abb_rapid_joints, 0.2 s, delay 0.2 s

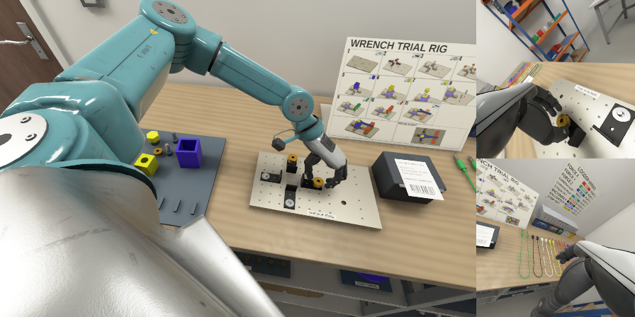R joints 145 50 -123 99 94 -65 46, 537 -279 344, 0 1 -100, 100 0 0, 96, tips 15 -12 123, 21 106 124, 4 106 125. L joints 100 49 -120 100 112 -27 -35, 481 171 48, 1 -4 -100, -39 92 -4, 31, tips 15 -24 124, 24 -70 125, 6 -70 125. Torso joints 345. Base. Head 50 50. Camera 105 59 517, 42 49 -76, 76 -65 0
T_ROB_R: MoveAbsJ [144.7,50.4,-123.5,99.5,94.1,-64.7,46.3], vmax, fine, tool0;
T_ROB_R: g_MoveTo 96.0;
T_ROB_R: Set_thumb [15.0,-12.0,123.1];
T_ROB_R: Set_index [21.2,105.6,124.2];
T_ROB_R: Set_middle [4.1,106.3,125.3];
T_ROB_L: MoveAbsJ [99.7,49.3,-119.8,99.9,111.8,-27.2,-34.5], vmax, fine, tool0;
T_ROB_L: g_MoveTo 31.1;
T_ROB_L: Set_thumb [15.2,-23.7,123.9];
T_ROB_L: Set_index [24.2,-69.9,125.1];
T_ROB_L: Set_middle [6.3,-69.7,124.8];
Set_torso [344.6];
Set_base [0.0,0.0,0.0];
Set_head [49.7,49.7];

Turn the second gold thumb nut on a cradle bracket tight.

T_ROB_R: MoveAbsJ [144.7,50.3,-123.5,99.5,94.0,-64.7,46.4], vmax, fine, tool0;
T_ROB_R: Set_middle [4.0,106.3,125.3];
T_ROB_L: MoveAbsJ [104.1,49.6,-126.2,108.0,73.9,-21.1,16.7], vmax, fine, tool0;
T_ROB_L: g_MoveTo 31.6;
T_ROB_L: Set_thumb [14.9,-23.7,123.8];
T_ROB_L: Set_middle [6.3,-70.6,124.8];
Set_base [0.0,-0.2,0.0];
Set_head [49.6,49.6];
